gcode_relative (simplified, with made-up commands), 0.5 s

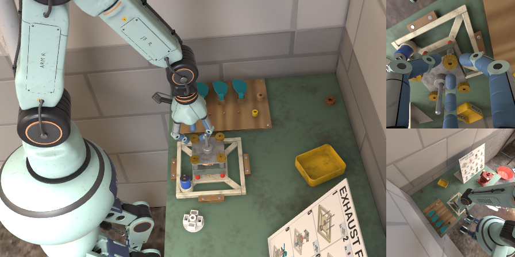R 313 -26 107, 1 0 -100, 93 37 1, 32, tips 0 -24 147, 21 12 146, -21 12 146. Base. Camera 215 -779 1035, 8 64 -77, 96 -25 -10

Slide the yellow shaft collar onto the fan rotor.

G91 G1 X-1.2 Y-0.2 Z57.6
